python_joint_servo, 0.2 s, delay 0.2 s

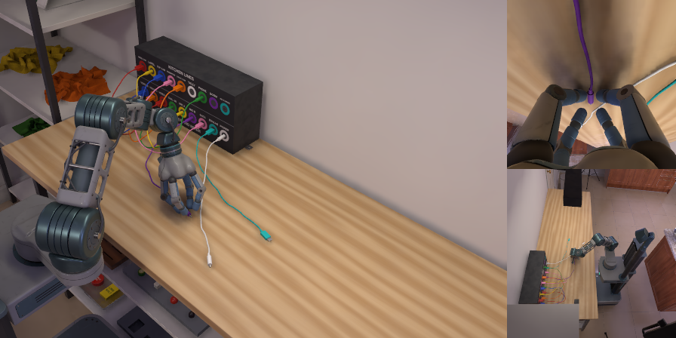R joints 93 -120 43 87 50 63 45, 424 -139 26, -13 -47 -87, 52 -78 34, 31, tips 0 -24 158, 24 0 158, 0 25 158, -25 0 157. Torso joints 571. Base. Camera -324 -940 1026, 63 48 -62, 64 -77 5
arm.servo_j([1.617, -2.102, 0.744, 1.511, 0.873, 1.092, 0.793])
arm.gripper.move(0.031)
arm.move_thumb(0.000, -0.024, 0.158)
arm.move_index(0.024, 0.000, 0.158)
arm.move_middle(0.000, 0.025, 0.158)
arm.move_ring(-0.025, 0.000, 0.157)
torso.move(0.571)
base.move(0.000, 0.000, 0.000)

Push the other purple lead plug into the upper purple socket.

arm.servo_j([1.621, -2.109, 0.741, 1.517, 0.870, 1.087, 0.791])
arm.gripper.move(0.021)
arm.move_thumb(0.000, -0.020, 0.158)
arm.move_index(0.019, 0.000, 0.158)
arm.move_middle(0.000, 0.020, 0.158)
arm.move_ring(-0.020, 0.000, 0.157)
